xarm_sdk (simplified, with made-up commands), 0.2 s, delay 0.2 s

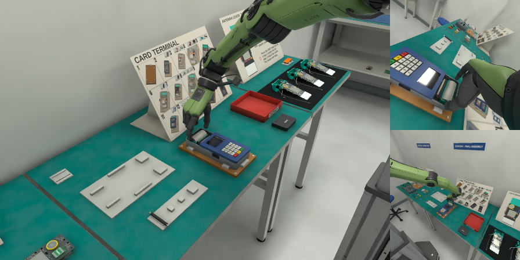R -48 -624 877, 0 -1 -100, 100 7 0, 46, tips 15 5 125, 15 88 125, 6 43 74, -10 40 66. Base. Camera 550 -73 1443, -60 -56 -57, -69 73 0
arm.set_servo_cartesian([-47.6, -623.6, 876.8, 180.0, 0.5, 93.8])
arm.set_gripper_position(404)
arm.move_thumb(15.1, 5.0, 124.7)
arm.move_index(14.9, 88.0, 125.4)
arm.move_middle(6.2, 43.2, 74.0)
arm.move_ring(-10.0, 40.3, 66.1)
base.move(0.0, 0.0, 0.0)

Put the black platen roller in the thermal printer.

arm.set_servo_cartesian([-47.5, -622.8, 903.1, 180.0, 0.6, 93.8])
arm.set_gripper_position(406)
arm.move_thumb(15.0, 6.0, 124.7)
arm.move_index(14.9, 88.2, 125.4)
arm.move_middle(6.2, 43.7, 73.3)
arm.move_ring(-10.0, 40.6, 66.0)
